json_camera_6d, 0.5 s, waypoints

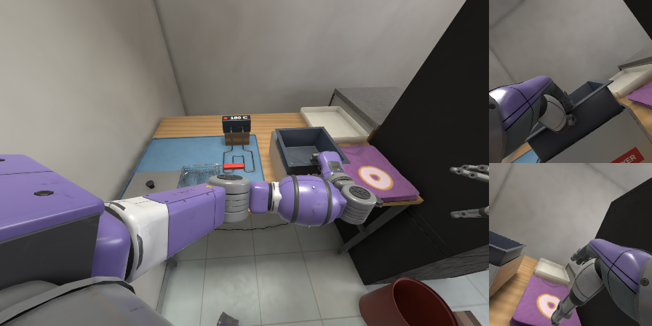R 561 77 428, -13 5 99, 11 -99 7, 96, tips 15 -12 123, 21 106 124, 4 106 125, -13 107 122. L 270 10 581, 0 10 100, -1 100 -10, 0, tips 15 -43 122, 22 -57 125, 5 -54 126, -13 -54 123. Base. Head 26 45. Camera 613, 0 -71 -71
{"right": {"position": [0.561, 0.077, 0.428], "rotation": [-0.985, -0.121, -0.123, 0.113, -0.991, 0.070], "gripper": 0.096, "thumb": [0.015, -0.012, 0.123], "index": [0.021, 0.106, 0.124], "middle": [0.004, 0.106, 0.125], "ring": [-0.013, 0.107, 0.122]}, "left": {"position": [0.270, 0.010, 0.581], "rotation": [1.000, 0.013, -0.006, -0.013, 0.995, -0.098], "gripper": 0.000, "thumb": [0.015, -0.043, 0.122], "index": [0.022, -0.057, 0.125], "middle": [0.005, -0.054, 0.126], "ring": [-0.013, -0.054, 0.123]}, "base": [0.000, 0.000, 0.000], "head": [0.447, 0.787]}

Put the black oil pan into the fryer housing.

{"right": {"position": [0.561, 0.077, 0.428], "rotation": [-0.985, -0.121, -0.123, 0.113, -0.991, 0.070], "gripper": 0.096, "thumb": [0.015, -0.012, 0.123], "index": [0.021, 0.106, 0.124], "middle": [0.004, 0.106, 0.125], "ring": [-0.013, 0.107, 0.122]}, "left": {"position": [0.270, 0.027, 0.598], "rotation": [1.000, 0.012, -0.002, -0.012, 0.996, -0.087], "gripper": 0.000, "thumb": [0.019, -0.078, 0.101], "index": [0.019, -0.032, 0.113], "middle": [0.005, -0.042, 0.119], "ring": [-0.012, -0.044, 0.118]}, "base": [0.000, 0.000, 0.000], "head": [0.447, 0.786]}
